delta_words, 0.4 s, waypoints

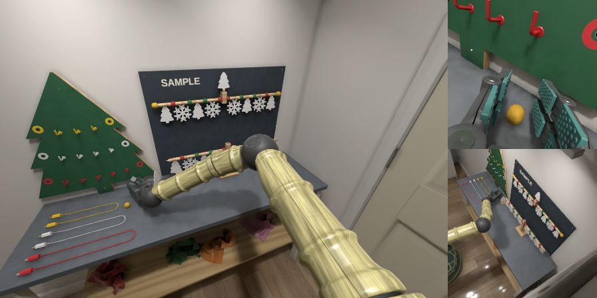R -452 604 673, -68 31 67, 70 1 71, 40. Base. Head -6 30. Camera 652, 0 50 86, 100 0 0

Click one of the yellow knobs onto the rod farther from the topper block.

R down 10 tipaway 0 B500500500 E500500
